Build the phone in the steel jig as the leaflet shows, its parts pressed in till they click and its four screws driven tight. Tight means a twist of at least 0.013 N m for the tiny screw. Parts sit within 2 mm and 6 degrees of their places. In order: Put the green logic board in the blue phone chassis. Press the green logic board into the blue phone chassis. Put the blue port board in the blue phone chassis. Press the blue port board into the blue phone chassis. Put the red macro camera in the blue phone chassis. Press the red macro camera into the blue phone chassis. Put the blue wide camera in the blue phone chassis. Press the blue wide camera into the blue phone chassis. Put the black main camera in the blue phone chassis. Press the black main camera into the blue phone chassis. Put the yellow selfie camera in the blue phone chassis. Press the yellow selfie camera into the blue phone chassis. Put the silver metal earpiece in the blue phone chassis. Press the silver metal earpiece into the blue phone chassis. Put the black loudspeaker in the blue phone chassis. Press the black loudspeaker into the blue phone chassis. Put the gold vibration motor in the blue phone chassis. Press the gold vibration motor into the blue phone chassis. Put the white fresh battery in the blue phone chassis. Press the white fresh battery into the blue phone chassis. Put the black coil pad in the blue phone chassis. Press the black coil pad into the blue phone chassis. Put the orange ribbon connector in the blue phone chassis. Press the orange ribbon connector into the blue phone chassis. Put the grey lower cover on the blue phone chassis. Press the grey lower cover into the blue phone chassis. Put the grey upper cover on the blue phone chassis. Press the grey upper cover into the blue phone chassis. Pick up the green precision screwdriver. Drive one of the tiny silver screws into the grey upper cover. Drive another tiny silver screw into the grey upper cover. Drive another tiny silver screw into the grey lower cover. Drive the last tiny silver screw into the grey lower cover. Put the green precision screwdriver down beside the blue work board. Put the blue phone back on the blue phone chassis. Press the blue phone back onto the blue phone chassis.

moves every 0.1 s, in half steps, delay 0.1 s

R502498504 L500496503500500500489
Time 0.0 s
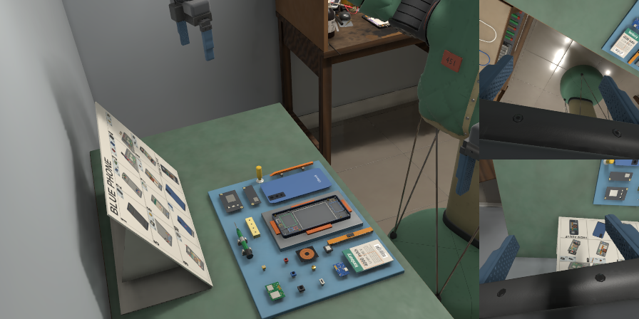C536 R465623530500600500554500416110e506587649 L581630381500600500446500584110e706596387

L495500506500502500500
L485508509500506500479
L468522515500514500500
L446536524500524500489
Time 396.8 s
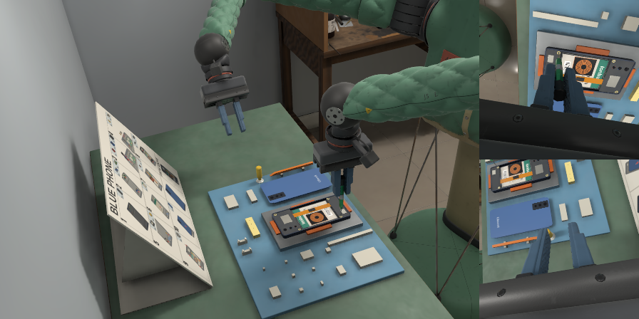C536 R484669507521571432405500470024e500625667 L539681457500600500401500487012e645579402

L504502501500606500500
L503502500500604500500e489544481
L504504498501604498500
L504502498500606500500e490540484
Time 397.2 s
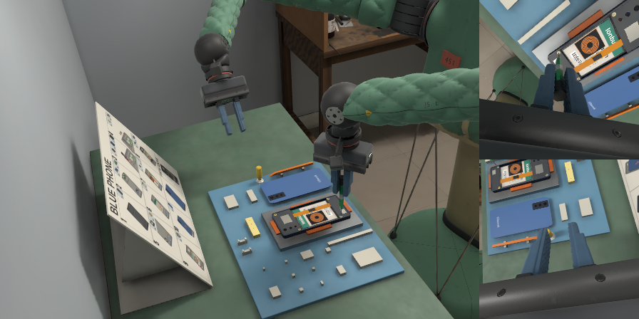C536 R484669507521571432405500470024e500625668 L539681457500600500421500561012e645587398

L504502498500606500500
L503502500500606500500e487538487
L503502500500606500500
L503502500500604500500e487536490
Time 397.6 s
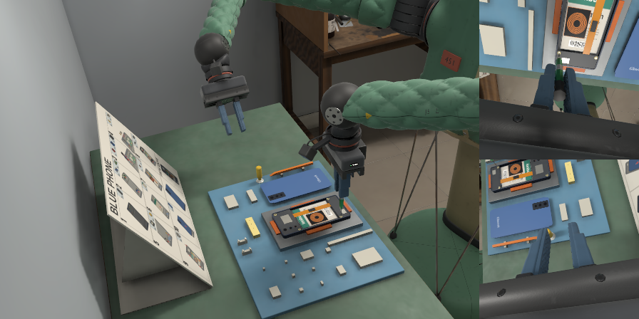C536 R484669507521571432405500470024e500625668 L539681457500600500488500599012e645594394

L504502498500606500500
L503502500500604500500e490534490
L503502500500604500500
L504502501500604500500e488530493
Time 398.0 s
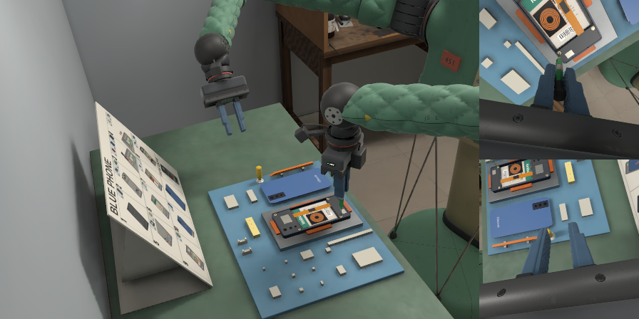C536 R484669507521571432405500470024e500625668 L539681457500600500562500578012e645601392

L506502499500606500500
L504502498500604500500e489530494
L503502500500606500500
L503502500500604500500e488528496
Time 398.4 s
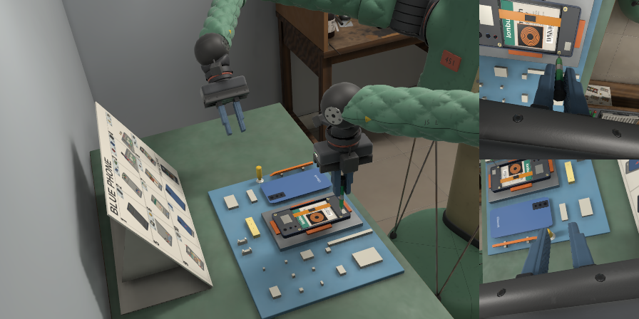C536 R484669507521571432405500470024e500625668 L539681457500600500599500510012e645606390

L503502500500604500500
L504502498500604500500e487526497
L504502498500604500500
L503502500500604500500e491526495
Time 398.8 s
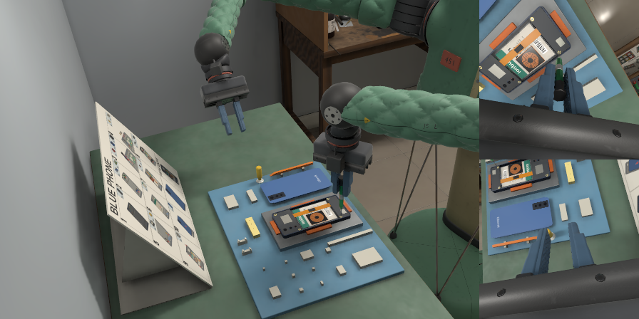C536 R484669507521571432405500470024e500625668 L539681457500600500578500437012e645610389

L503502500500606500500
L504502498500604500500e490526497
L504502498501596498500
L504502498500562500500
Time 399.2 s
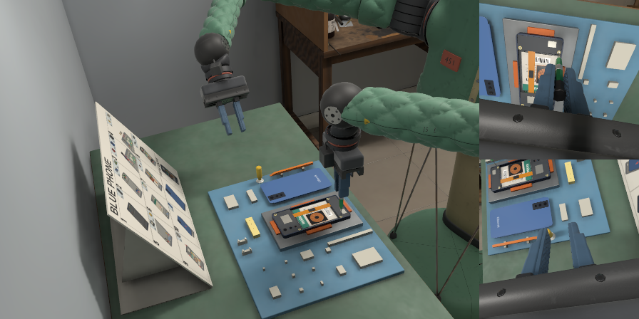C536 R484669507521571432405500470024e500625668 L539681457500600500511500401012e645614387

hold
hold
hold
L503496500
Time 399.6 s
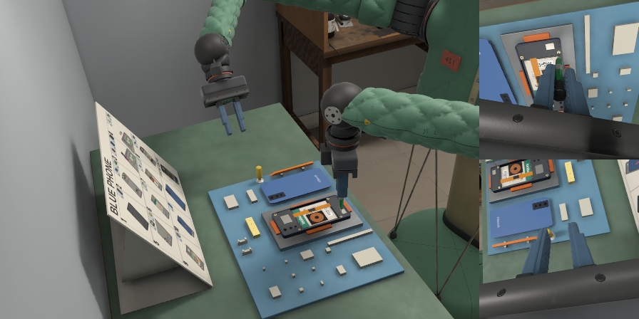C536 R484669507521571432405500470024e500625668 L539681457500600500493500400012e645616387

L503490500500498500500e492496504
L503490500500486500500e491494505
L503492500500466500500e492496504
L503496500500436500500e492494504
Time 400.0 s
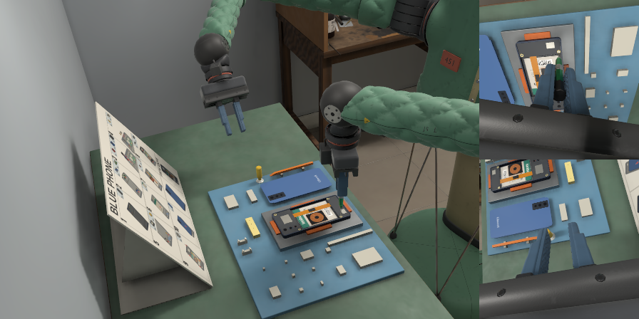C536 R484669507521571432405500470024e500625668 L539680457500600500501500400012e645615387

L503496500500410500500
L503498500500398500500e493488505
L503498500500394500500
L503496500500394500500e491484508
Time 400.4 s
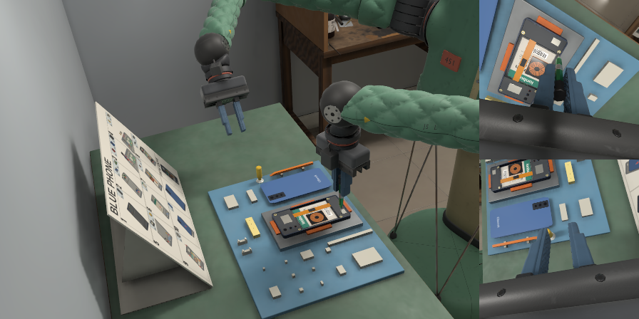C536 R484669507521571432405500470024e500625668 L539680457500600500564500423012e645612388

L503496500500398500500
L503496500500394500500e491484508
L503498500500394500500
L503498500500396500500e490482510
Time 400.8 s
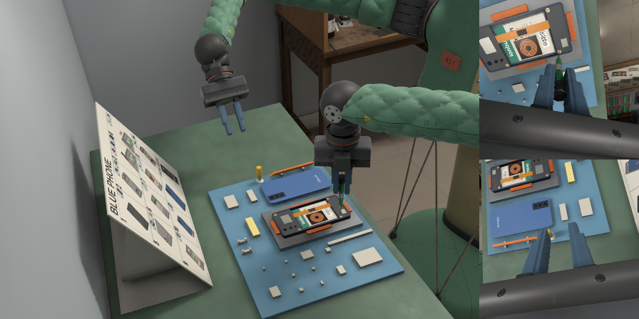C536 R484669507521571432405500470024e500625668 L539679457500600500600500491012e645607389

L502498501500396500500
L503496500500394500500e489480511
L503498500500396500500
L503496500500396500500e489480511
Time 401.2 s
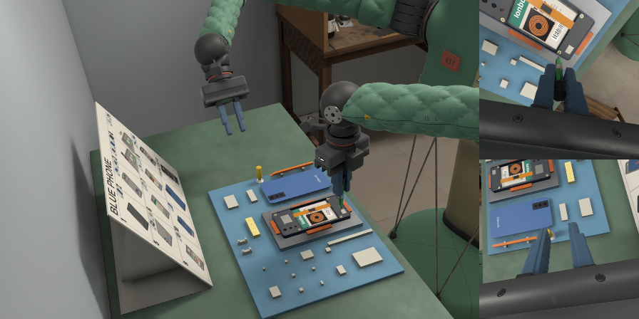C536 R484669507521571432405500470024e500625668 L539680457500600500576500565012e645602391

L503498500500396500500
L503496500500396500500e490478513
L503498500500396500500
L503496500500396500500e489478514
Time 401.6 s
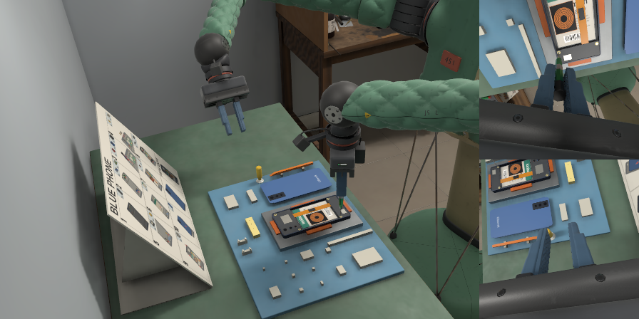C536 R484669507521571432405500470024e500625668 L539680457500600500508500600012e645596393

L503498500500394500500
L503496500500394500500e488474516
L503498500500394500500
L503496500500396500500e487472520
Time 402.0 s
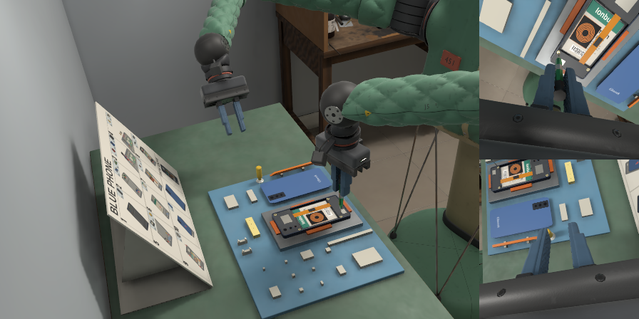C536 R484669507521571432405500470024e500625668 L539680457500600500434500575012e645590396

L503498500500396500500
L503496500500396500500e486470522
L504496498499396502500
L504496498499396502500e485468526
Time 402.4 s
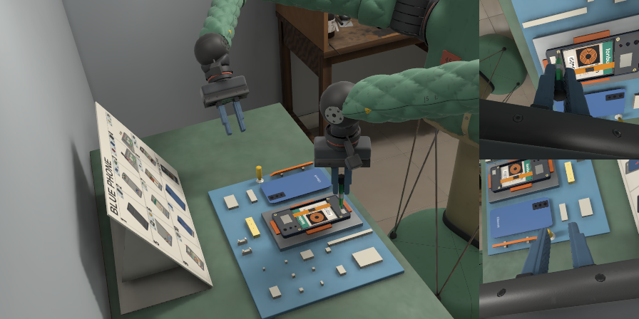C536 R484669507521571432405500470024e500625668 L539680457500600500400500506012e645582400

L503498500500396500500
L503496500500394500500e481466531
L503496500500402500500
L503496500500440500500
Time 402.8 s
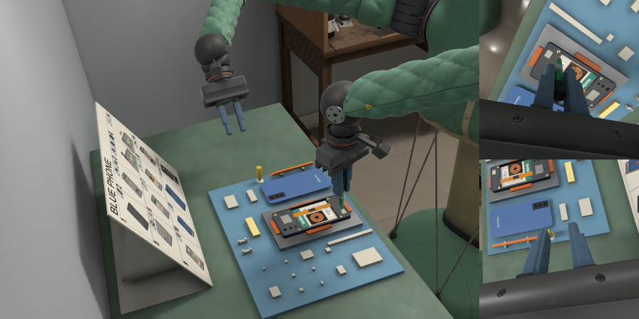C536 R484669507521571432405500470024e500625668 L539680457500600500426500433012e644573406

hold
hold
L503498500500500500500
hold
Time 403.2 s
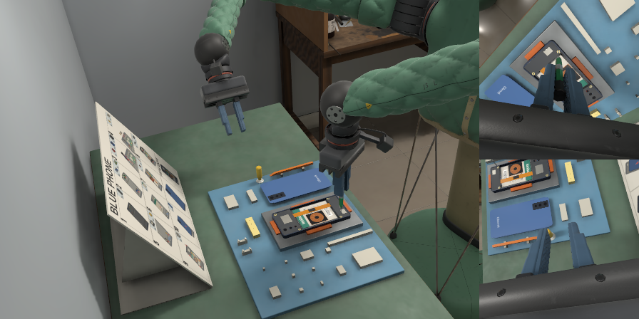C536 R484669507521571432405500470024e500625668 L539680457500600500439500421012e644570408

hold
L503498500
L503500500
L503502500
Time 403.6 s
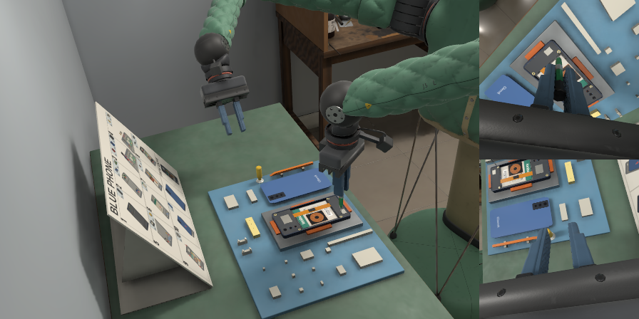C536 R484669507521571432405500470024e500625668 L539680457500600500439500421012e644570409

L503502500
hold
hold
L503498500
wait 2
L504502498
L504508498500502500500e484508500
